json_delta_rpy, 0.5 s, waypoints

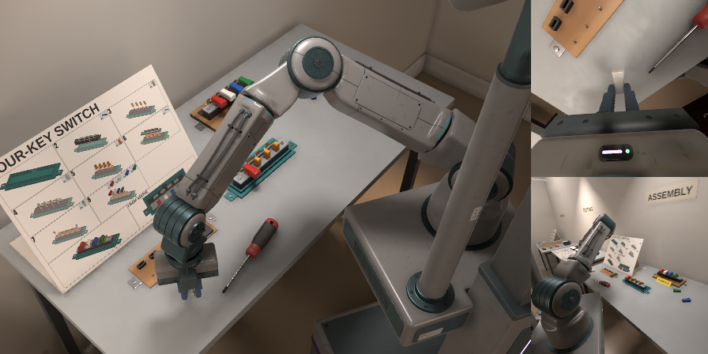R 90 578 52, 0 0 -100, -13 -99 0, 16. Base. Camera -538 646 1076, 63 -22 -75, -33 -95 1

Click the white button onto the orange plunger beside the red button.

{"arm": {"position": {"x": 104.7, "y": -80.6, "z": 21.4}, "rotation": {"roll": -0.2, "pitch": -0.1, "yaw": -50.1}, "grip": 0.00}}
